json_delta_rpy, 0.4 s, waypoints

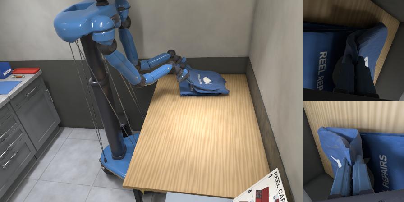R 562 170 128, 69 7 -72, -72 -3 -70, 8. L 553 387 130, 69 6 -72, 72 4 70, 7. Base. Camera 542 -1449 1096, -16 81 -57, 99 12 -11

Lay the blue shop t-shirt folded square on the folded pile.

{"right": {"position": {"x": -27.2, "y": -1.1, "z": -22.7}, "rotation": {"roll": -0.9, "pitch": 1.4, "yaw": -0.7}, "grip": 0.07}, "left": {"position": {"x": -27.5, "y": -1.3, "z": -23.7}, "rotation": {"roll": -0.9, "pitch": 1.0, "yaw": -0.6}, "grip": 0.07}, "base": {"forward": -0.1, "left": 0.1, "turn_left": 0.0}}
